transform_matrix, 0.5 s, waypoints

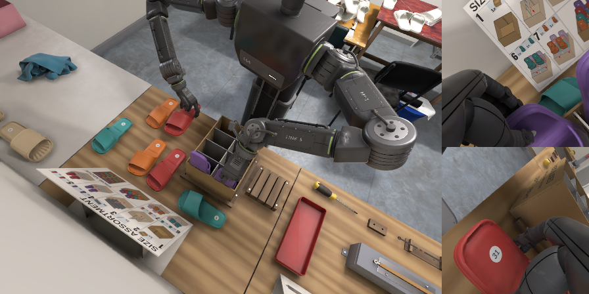R 291 -204 866, 18 4 -98, -18 98 1, 68, tips 13 1 104, 19 83 106, 5 82 105, -8 35 47, -18 35 43. L 468 152 998, -3 -7 -100, -99 -14 4, 11, tips 13 -25 105, 20 -49 106, 6 -48 106, -9 -36 47, -18 -35 43. Base. Camera 759 282 1690, -44 -26 -86, -65 75 11
right matrix: -0.968 -0.181 0.175 0.291 -0.177 0.983 0.039 -0.204 -0.179 0.007 -0.984 0.866; gripper: 0.068; thumb: 0.013 0.001 0.104; index: 0.019 0.083 0.106; middle: 0.005 0.082 0.105; ring: -0.008 0.035 0.047; little: -0.018 0.035 0.043
left matrix: 0.139 -0.990 -0.029 0.468 -0.988 -0.137 -0.069 0.152 0.064 0.038 -0.997 0.998; gripper: 0.011; thumb: 0.013 -0.025 0.105; index: 0.020 -0.049 0.106; middle: 0.006 -0.048 0.106; ring: -0.009 -0.036 0.047; little: -0.018 -0.035 0.043
base: 0.000 0.000 0.000

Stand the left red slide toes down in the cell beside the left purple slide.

right matrix: -0.976 0.137 0.172 0.344 0.163 0.976 0.145 -0.179 -0.148 0.169 -0.974 0.967; gripper: 0.054; thumb: 0.013 0.017 0.105; index: 0.020 0.079 0.107; middle: 0.005 0.070 0.105; little: -0.018 0.034 0.044
left matrix: 0.139 -0.990 -0.028 0.468 -0.988 -0.137 -0.069 0.152 0.064 0.037 -0.997 0.998; gripper: 0.031; thumb: 0.013 -0.017 0.104; index: 0.020 -0.061 0.105; middle: 0.006 -0.060 0.106; ring: -0.009 -0.034 0.053; little: -0.017 -0.033 0.048
